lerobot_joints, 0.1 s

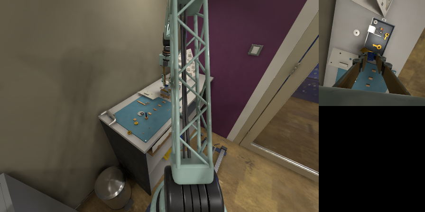R joints 52 36 93 0 52 27, 531 -637 114, 0 1 -100, -98 -18 0, 35. Torso joints 46. Head -53 39. Camera 31 141 618, 46 -62 -63, -80 -60 0
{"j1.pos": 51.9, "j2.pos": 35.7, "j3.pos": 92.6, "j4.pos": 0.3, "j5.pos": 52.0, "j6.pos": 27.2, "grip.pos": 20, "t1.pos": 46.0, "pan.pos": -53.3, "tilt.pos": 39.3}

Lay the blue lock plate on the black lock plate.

{"j1.pos": 53.0, "j2.pos": 37.0, "j3.pos": 89.6, "j4.pos": 0.3, "j5.pos": 53.2, "j6.pos": 8.7, "grip.pos": 17, "t1.pos": 46.0, "pan.pos": -53.1, "tilt.pos": 39.2}
